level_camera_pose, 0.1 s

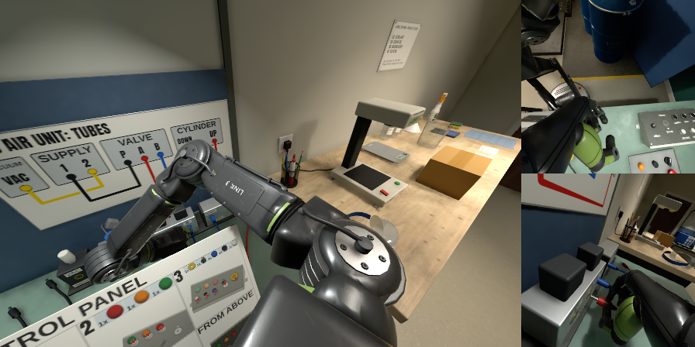R -267 535 334, -4 93 37, 78 -20 59, 2, tips 18 34 107, 19 57 108, 7 45 63, -10 43 56, -22 42 50. L -479 225 -128, -69 73 -1, -60 -56 57, 12, tips 18 -28 106, 17 -66 108, 7 -44 74, -10 -40 66, -21 -39 60. Base. Head -56 36. Camera 577, 0 59 81, 100 0 0
R433634333496593537578480559002t500500500i500500500m500500500r500500500l500500500 L380556218431573499440444557012t500500500i500500500m500500500r500500500l500500500 B500500500 E500500

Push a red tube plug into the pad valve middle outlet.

R432634335496593537578480559000t502521486i504481486r500499500 Lm500500499r500499500 E501500
